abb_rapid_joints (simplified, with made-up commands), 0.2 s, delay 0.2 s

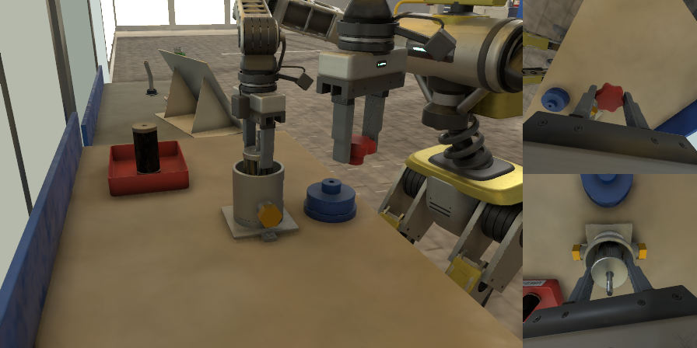R joints 107 21 -107 92 -74 79 -112, 450 -52 133, 1 1 -100, 0 100 1, 54. L joints 136 39 -130 97 -56 81 146, 448 214 231, 0 0 -100, 97 23 0, 45. Torso joints 354. Base. Camera 806 635 417, -43 -82 -38, -88 47 1
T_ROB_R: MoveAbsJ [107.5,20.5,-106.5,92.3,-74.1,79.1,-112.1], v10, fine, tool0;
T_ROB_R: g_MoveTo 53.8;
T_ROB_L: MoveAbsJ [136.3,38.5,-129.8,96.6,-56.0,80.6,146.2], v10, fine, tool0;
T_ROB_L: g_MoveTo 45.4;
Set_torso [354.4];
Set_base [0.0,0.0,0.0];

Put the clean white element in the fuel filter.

T_ROB_R: MoveAbsJ [106.3,20.4,-107.2,92.0,-74.7,78.3,-112.2], v30, fine, tool0;
T_ROB_R: g_MoveTo 44.2;
T_ROB_L: MoveAbsJ [136.2,38.4,-129.8,96.3,-56.0,80.7,146.0], v10, fine, tool0;
T_ROB_L: g_MoveTo 35.5;
Set_base [-0.2,0.0,0.0];
